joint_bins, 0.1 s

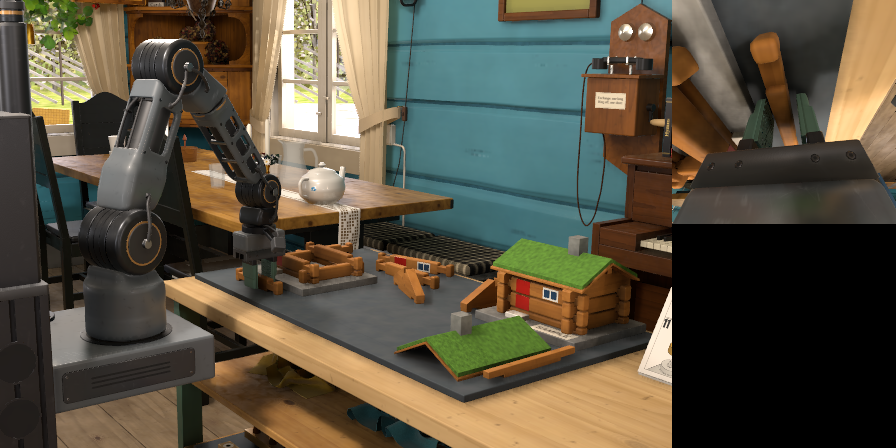R joints -17 15 128 0 37 -75, 392 103 29, 0 0 -100, -100 -4 0, 31. Torso joints 447. Base. Camera -503 -1430 487, 57 80 -19, 82 -58 0

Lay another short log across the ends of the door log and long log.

128 128 128 128 128 128 0 128 128 128 128
